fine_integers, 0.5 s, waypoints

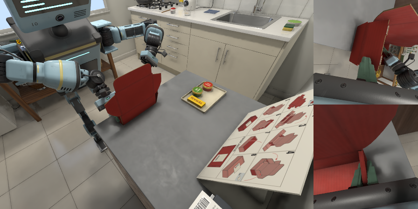R 591 -17 28, 67 -1 -75, 1 -100 2, 9. L 502 235 105, 39 -68 -62, 2 -67 74, 0. Base. Camera 1047 -163 532, -55 46 -70, 68 73 -5
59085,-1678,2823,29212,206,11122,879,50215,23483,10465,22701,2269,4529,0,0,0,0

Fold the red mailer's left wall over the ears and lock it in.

58899,-1752,1448,29047,408,10996,0,50238,30288,5025,22428,2880,6009,0,-1,-1,1
